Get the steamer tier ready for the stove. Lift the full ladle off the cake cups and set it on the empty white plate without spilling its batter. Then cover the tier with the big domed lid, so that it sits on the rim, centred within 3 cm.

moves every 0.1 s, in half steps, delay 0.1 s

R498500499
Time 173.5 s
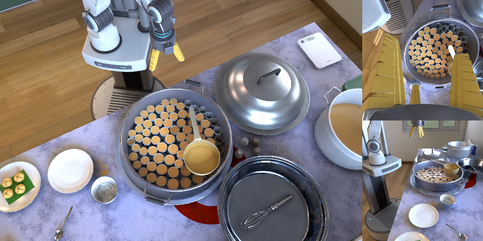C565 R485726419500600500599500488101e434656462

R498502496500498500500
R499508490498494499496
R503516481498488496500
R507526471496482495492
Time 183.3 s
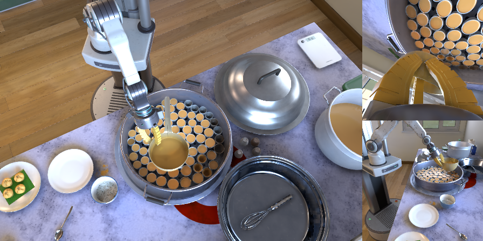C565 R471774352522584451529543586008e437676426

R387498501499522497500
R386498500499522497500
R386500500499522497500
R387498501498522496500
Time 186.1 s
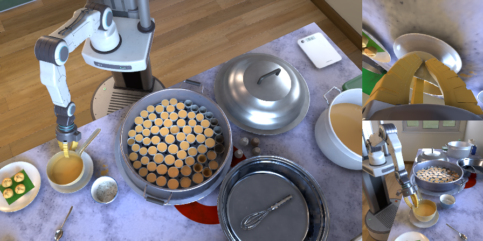C565 R375814352486584448578542547008e390701407

R503508499500498500538
R502508501
hold
hold
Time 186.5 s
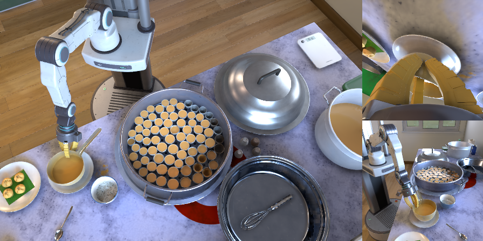C565 R375815352486585449577542547007e390702406

R499502502
R500502504
R498502506
R500500504
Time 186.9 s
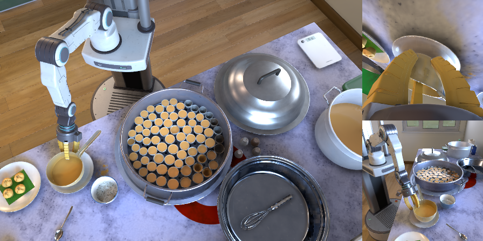C565 R375816353486584448577542547040e390702406

hold
R499498502
hold
hold
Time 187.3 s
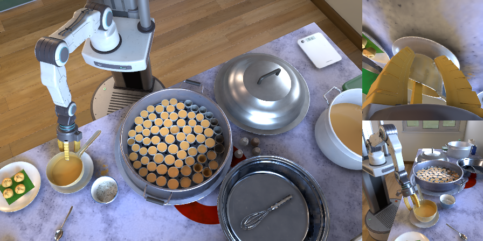C565 R375816353486584448577542547046e390702406

hold
R498490506
R498476511500502500500
R498452511
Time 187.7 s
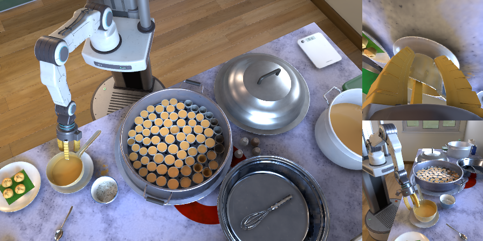C565 R375813354485584448578542547046e390699407

R499430509
R498408506
R501396506500500500500
R519396507498500499500
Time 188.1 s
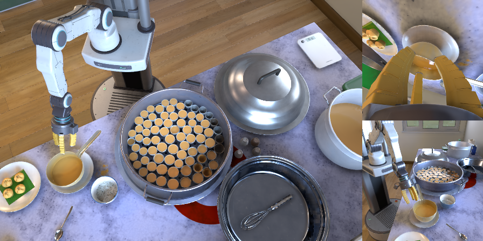C565 R375795356485584448578542547046e392685416

R540404512495500497500
R565422518493498493500
R584438521491496492500
R597456522492494490500
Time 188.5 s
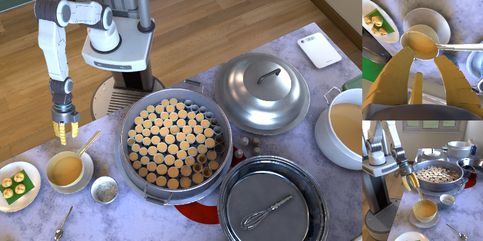C565 R388778359489582444579542545046e401671427

R604468524490494489500
R608476524490492486500
R611478524490492486500
R611482527491490485500
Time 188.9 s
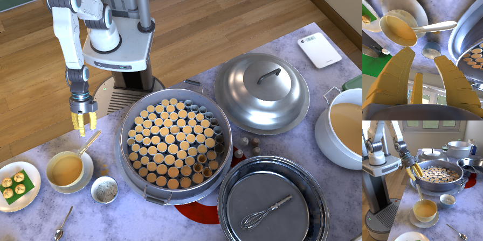C565 R410772365499578438580538547046e410665433

R613484528493490486500
R612484529494488484500
R611482531493488481503
R611484534493490481500
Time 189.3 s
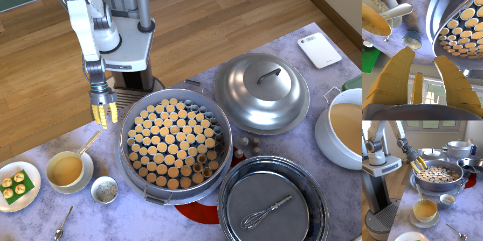C565 R432768371512574434580532551046e419663438

R612486537496488481500
R611488538497488479500
R610488540497488479500
R611488543498488477500
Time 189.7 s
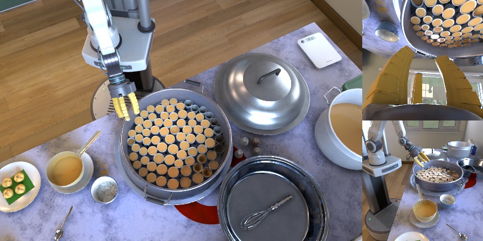C565 R455765379528569434580522556050e428662442

R609490544499488476500
R608490546501488477500
R607492548504488476500
R606492549504488476500
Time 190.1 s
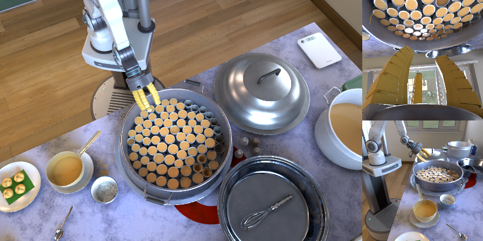C565 R477763388544564437578508562050e436662446

R606492549504488476500
R605490551505486477500
R605492551507486478500
R605492551509488479500
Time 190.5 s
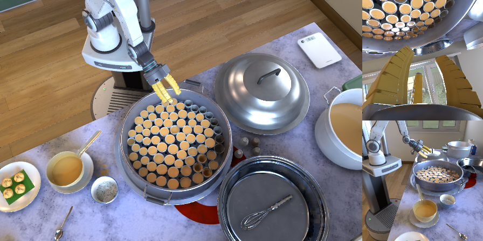C565 R498761398559558443572494569050e445664449

R605492551509488479500
R604492553510488480500
R601494553509488482503
R601494553511488483500
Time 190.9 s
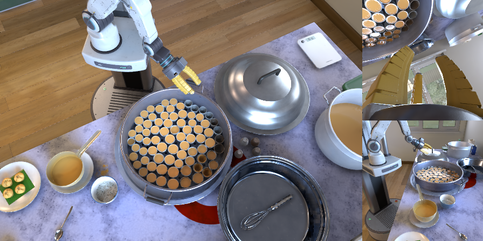C565 R520760409571552453564480574050e454668453

R601494553511490483500
R600492552512490482500
R598492554513490484500
R598492554513490484500
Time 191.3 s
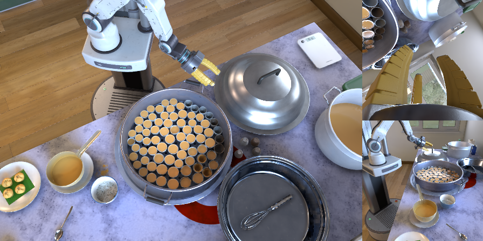C565 R544758421581546463555464576054e463672457

R598494554513492484500
R598494551514492485500
R598492551514494485500
R598494551516494486500
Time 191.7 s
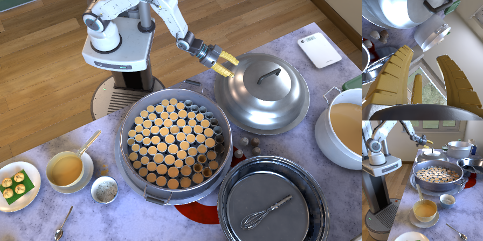C565 R563757431586541471548453574054e472679461

R598494551516494486500
R598492551516494486500
R593492551516494486500
R585494545515496488500
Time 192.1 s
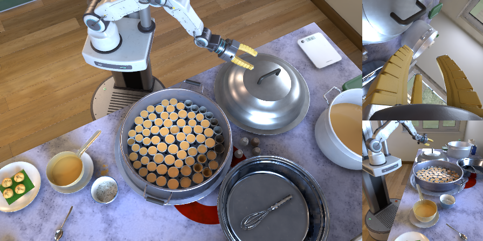C565 R584756442591536479540440570054e480689466

R572496537513496491500
R550496525509498494500
R529496514506498494500
R510496506
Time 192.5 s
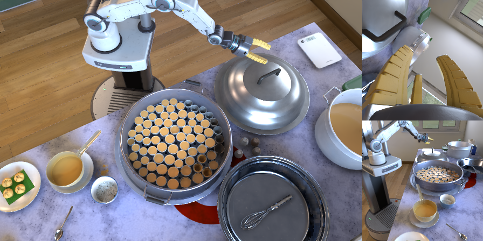C565 R596756449593533483535433566054e485696468

R502498501
hold
hold
hold
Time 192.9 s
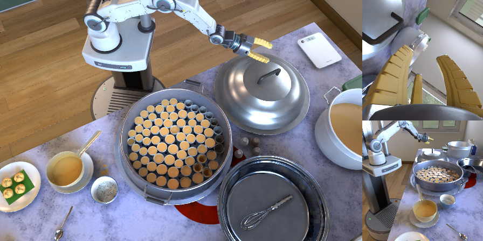C565 R596755449593533483535433566054e486697468

hold
R496500495
R497498493500500500500
hold
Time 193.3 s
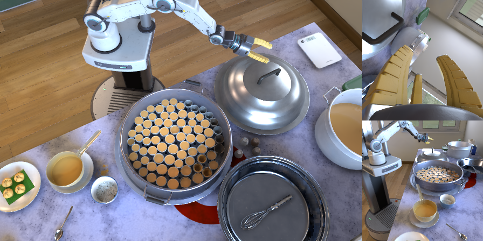C565 R596756448593533483535433566054e486697468

hold
hold
R497504498
R497514498e502518501
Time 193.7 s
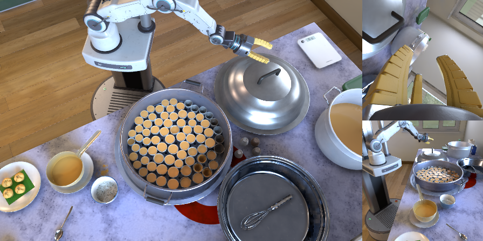C565 R596756448593533483535433566054e486697468

R498530499e500534500
R498544499e503546499
R498550499e504550500
R497544498e503548499
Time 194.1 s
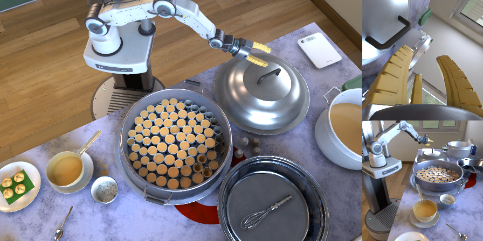C565 R596766448593533483535433566054e486705468

R497544498e503548499
R497540498e500544500
R497540498e500544500
R497540498e500546500
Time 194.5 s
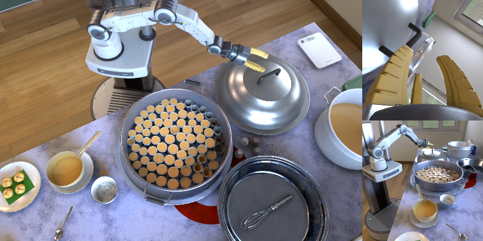C565 R596775448593533483535433566054e486714468

R497540498e500546500
R498530499e497540501
R498514499
hold
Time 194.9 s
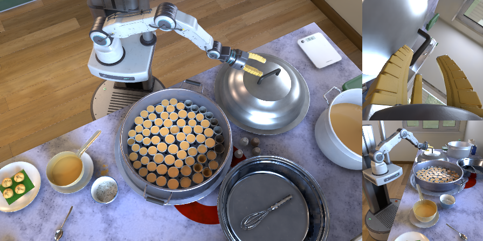C565 R596781448593533483535433566054e486722468

hold
hold
hold
R508502495
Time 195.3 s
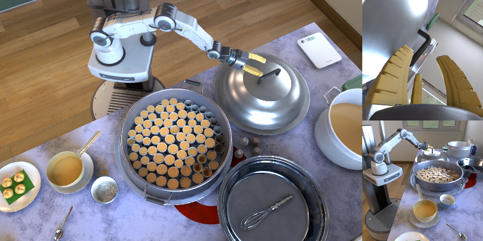C565 R596780448593533483535433566054e486722468

R520506491
R538514486
R554518483
R556520484
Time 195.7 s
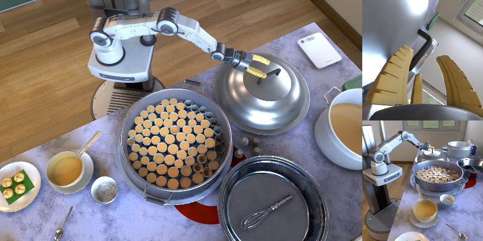C565 R604783446593533483536434566054e490731467

R549518486501500498460
R537512491501500498460
R523508494500500500460
R509508497500500500460
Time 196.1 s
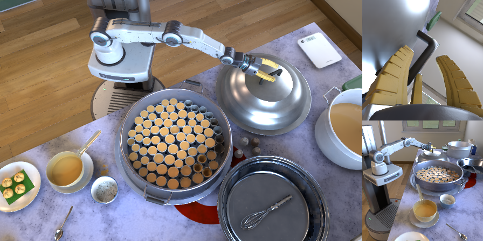C565 R613786444593533483536433565047e494746466

R501500498500500500460
R498490499499500497460
R497486498
R497476498
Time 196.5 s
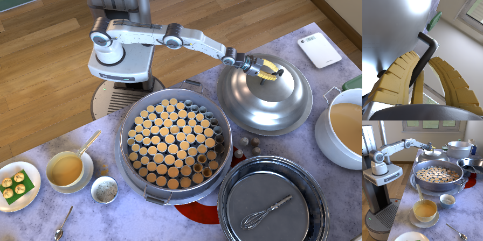C565 R614787444593533483536433565020e494747466

R497458498
R496452500
R493456500500500500500
R494466498
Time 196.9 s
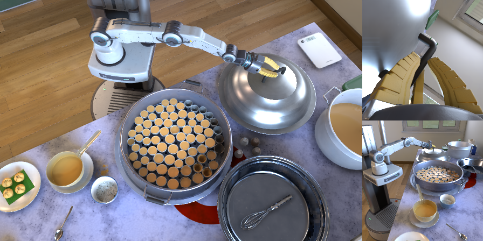C565 R613779444593533483536433566016e493742466

R494476498
hold
hold
hold
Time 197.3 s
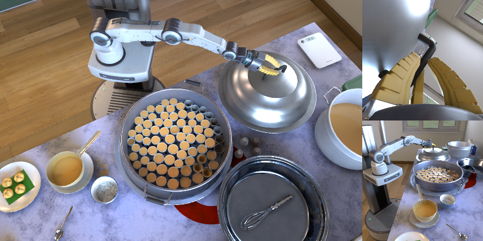C565 R613777444593533483536434565017e492740466

hold
hold
R496494500
hold
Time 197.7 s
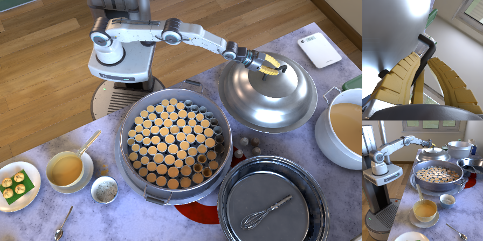C565 R613777444593533483536433566016e492740466

hold
hold
R496490500
R492482502
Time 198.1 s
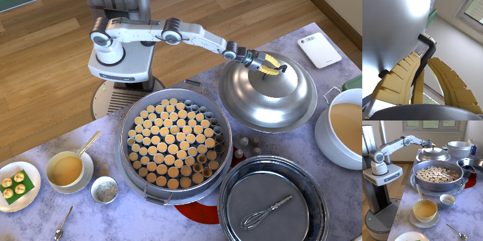C565 R613776445593533483536433566016e492740467

R488466504
R486454507
R484438511500498500500
R479426515
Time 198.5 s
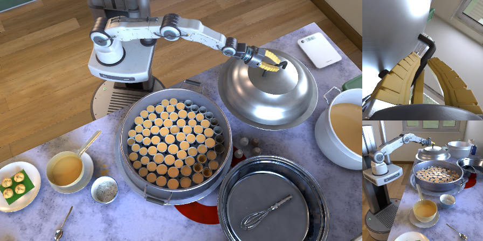C565 R611768446593533483535433566016e490732467

R471410515
R465406511
R448416493501502498500
R430434472500506500500
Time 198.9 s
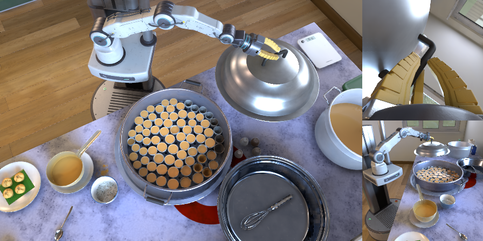C565 R604750448593533484535433566016e482715469

R418456454500508500500
R414474445500510500500
R412490436502512501500
R413494432501514503500
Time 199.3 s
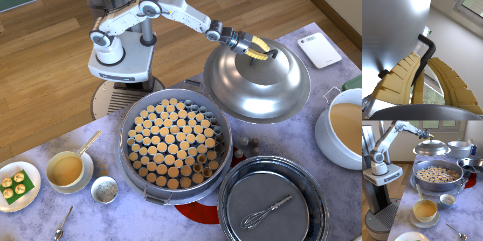C565 R587744438591533477540433563016e470700467

R414496430499514502500
R413496432500514500500
R413498432502516501500
R413498432502516501500
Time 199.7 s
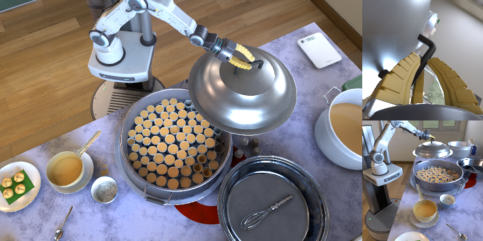C565 R569744424588534468547433558016e459692464

R414498430501516503500
R412498429500516500500
R412498429500518500500
R411498431502518501500
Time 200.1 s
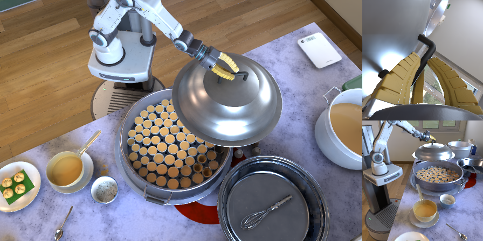C565 R551744411583535458554434552016e450687462

R411496431502518501500
R411498431502520501500
R411498431500520500500
R411498431500520500500
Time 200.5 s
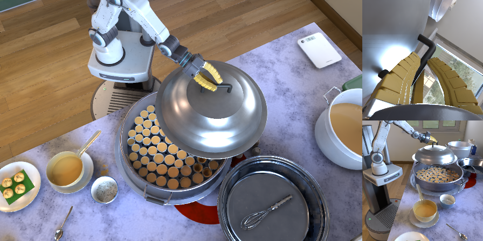C565 R533744397576537447561434543016e441683461

R413498432502520501500
R413498432502520501500
R411496431500520500500
R410496433500522500500
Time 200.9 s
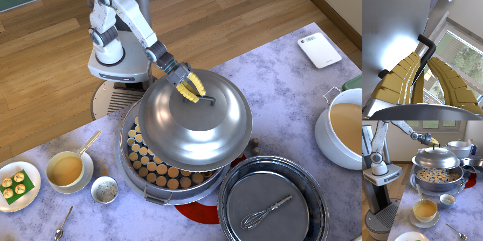C565 R516744384568537437568434533016e435682459

R414498435502520501500
R421502442502520501500
R438514455500514500500
R457528470500510500500
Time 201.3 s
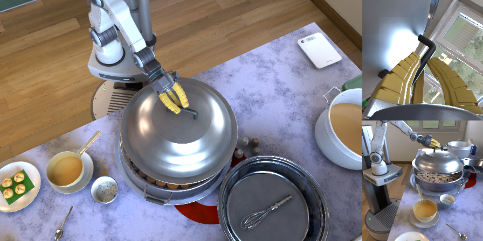C565 R501745372558538428572434523016e431681457

R478540483
R490544494
R496538500
R497528501
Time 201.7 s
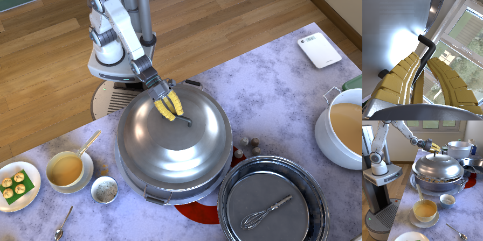C565 R498754370557539427572435522016e434684452

R496518500
R496516500
R496508500
hold
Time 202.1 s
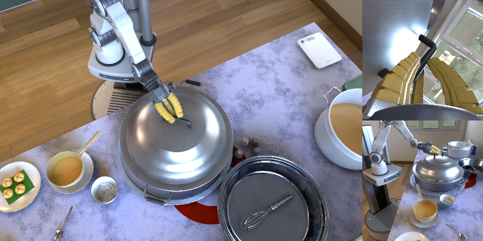C565 R499757370557538427572434522016e436685450

R496498500500500504500
hold
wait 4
R494500501
hold
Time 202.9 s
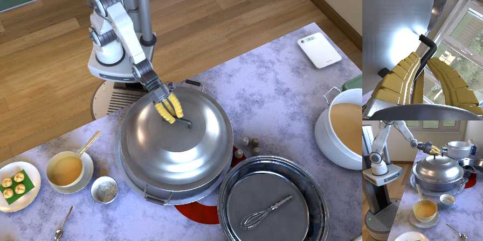C565 R498757370557539427572435522016e436685450

hold
hold
R497502498500500500540
hold
R496502500
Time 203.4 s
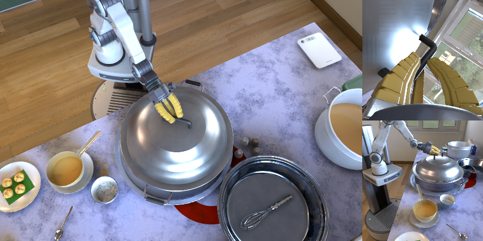C565 R498758370557538427572434522016e436685450

R494502501
hold
R494500501
hold
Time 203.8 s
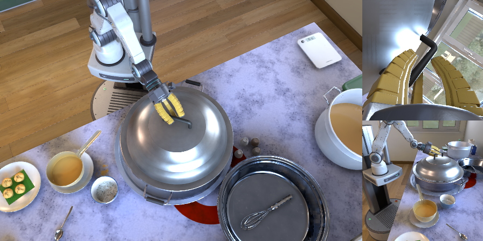C565 R498758370557538427572435522042e436685450

R495500504
R494504506
R493504507
R488502511
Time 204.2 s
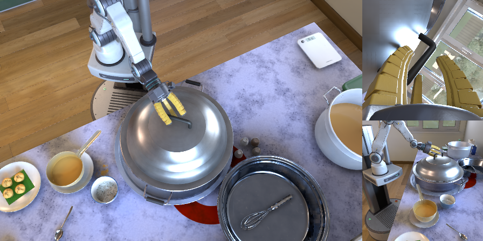C565 R498757371557538427572434522053e435685450

R483496520
R471486534
R462472544
R456452553
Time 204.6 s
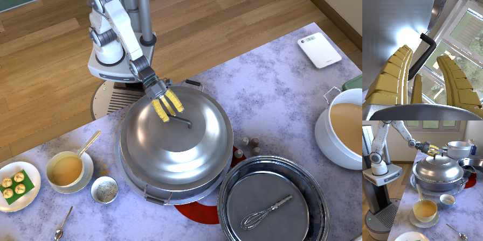C565 R494755376557538427572435522056e430681457

R455440555
R461438546
R470444535
R479458522
